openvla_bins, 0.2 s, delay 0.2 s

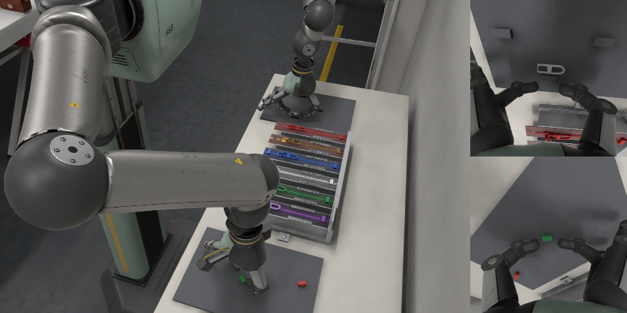R 16 246 834, -1 72 70, -57 -58 58, 26, tips 0 -23 129, 23 103 129, 0 21 131, -23 100 132. L 181 -129 1237, -4 73 68, 95 24 -21, 28, tips 0 24 129, 23 -101 131, 0 -22 130, -23 -102 129. Base. Camera 761, 0 -74 -67

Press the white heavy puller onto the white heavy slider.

128 129 129 128 128 128 27 128 128 128 128 128 128 128 126 128 128 128 128 128 130 130 128 128 128 60 128 128 128 128 128 128 128 128 128 128 128 128 128 128 128
